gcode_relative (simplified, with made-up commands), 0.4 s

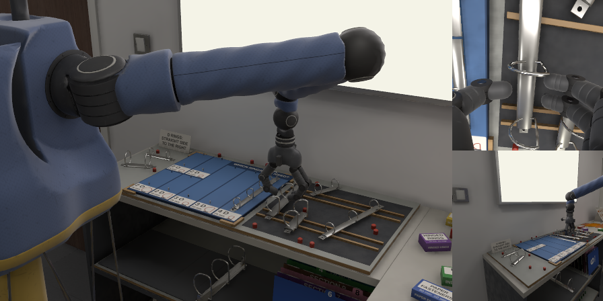R 658 -384 828, 0 0 -100, 7 -100 0, 39, tips 0 -32 158, 15 30 160, -15 30 160. Base. Camera -735 -1113 1599, 77 52 -36, 56 -83 -1

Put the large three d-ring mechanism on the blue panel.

G91 G1 X-0.6 Y-0.3 Z-24.8
